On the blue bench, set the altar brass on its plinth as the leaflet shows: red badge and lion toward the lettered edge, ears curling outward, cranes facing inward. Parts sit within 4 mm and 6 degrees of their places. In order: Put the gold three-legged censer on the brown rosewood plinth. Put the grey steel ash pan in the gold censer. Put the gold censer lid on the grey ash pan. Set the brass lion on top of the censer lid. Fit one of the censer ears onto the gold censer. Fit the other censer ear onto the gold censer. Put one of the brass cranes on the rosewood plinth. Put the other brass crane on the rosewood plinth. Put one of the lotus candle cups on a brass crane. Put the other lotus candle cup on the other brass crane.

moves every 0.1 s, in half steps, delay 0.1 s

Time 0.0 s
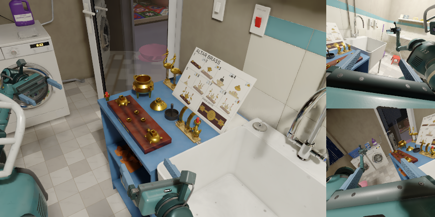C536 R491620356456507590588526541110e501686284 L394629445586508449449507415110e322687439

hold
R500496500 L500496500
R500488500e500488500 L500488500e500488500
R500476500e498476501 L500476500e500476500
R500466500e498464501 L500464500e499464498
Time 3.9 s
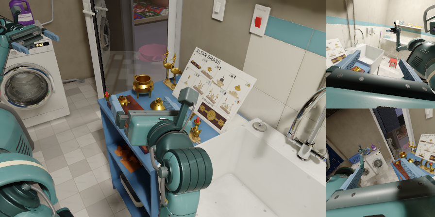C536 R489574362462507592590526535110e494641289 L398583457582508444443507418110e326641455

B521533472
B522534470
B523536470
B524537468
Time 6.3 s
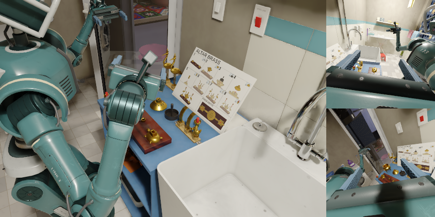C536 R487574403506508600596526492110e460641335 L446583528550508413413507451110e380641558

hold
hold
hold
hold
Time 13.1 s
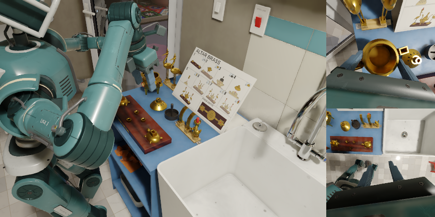C536 R489592406519596521573500432045e466577331 L487669560536593508519501402093e392623565

L498502501501500502490
L498502501500500500490
L498498501500500500490
L500480500
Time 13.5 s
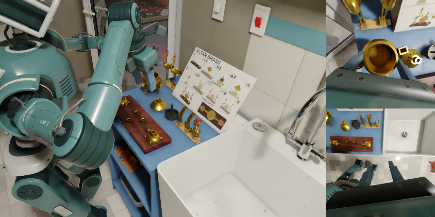C536 R489592406519596521573500432045e466577331 L487669559536593508519501402091e392623565

L499458494
L496432467501502497500
L489420434500506496500
L482422410499506498500
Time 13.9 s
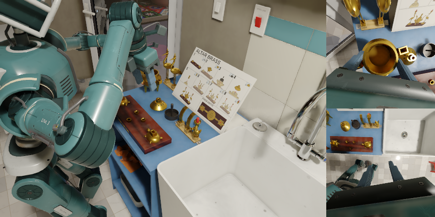C536 R489592407519596521573500432045e466577331 L486661555536593508518501402091e393622565

L481432401499506498500
L481442398499506498500
L479452395499506498500
L477462392499506498500
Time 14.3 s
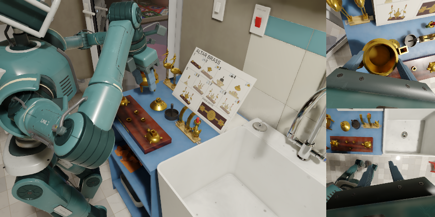C536 R489592407519596521573500432045e466577331 L482650536536593506514501401091e396620565

L478474389499506498500
L478486386499506498500
L478496389499506498500
L476506390499508498500
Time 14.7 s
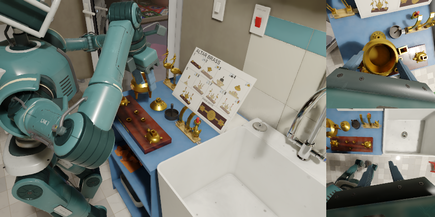C536 R489592406519596521573500432045e466577331 L477647513537593504510500401091e405622561

L475512393
L478518401499506498500
L482522419499506498500e542508469
L489524453e521492489
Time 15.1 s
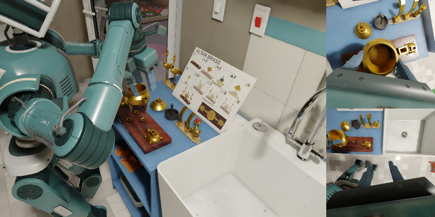C536 R489592406519596521573500432045e466577331 L472651492538593502506500400091e417627554

L495522480500502500500e508492497
L498512497e500500500
Le498500501
hold
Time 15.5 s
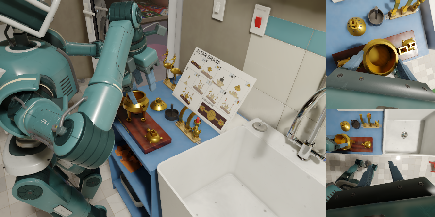C536 R489592406519596521573500432045e466577331 L472657487537593501505499400091e419627552

hold
hold
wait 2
L496496500502502499500
L494502501
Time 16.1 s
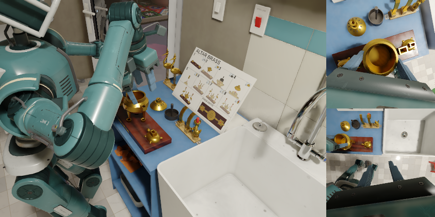C536 R489592406519596521573500432045e466577331 L472656487537593501505499400091e419627552

L496508500502502499500
L497508499
L497508499
L497508499
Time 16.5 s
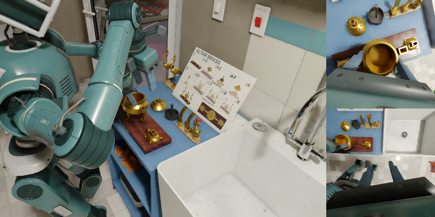C536 R489592406519596521573500432045e466577331 L471659488538593502503501400091e418628552

L498508501
L500504500
hold
hold
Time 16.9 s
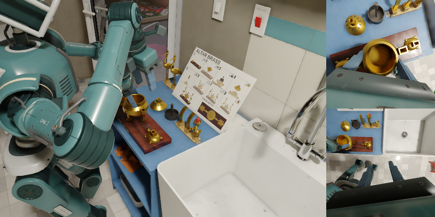C536 R489592406519596521573500432045e466577331 L471661488538593502503501400091e417629552

hold
L500506500500500500519
hold
hold
hold
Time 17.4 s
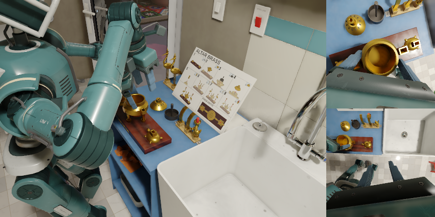C536 R489592406519596521573500432045e466577331 L471662488538593502503501400107e417630552

hold
hold
R502508511 L498488501
R506520529 L498466501
R513538551502498499500 L504454521500498500500
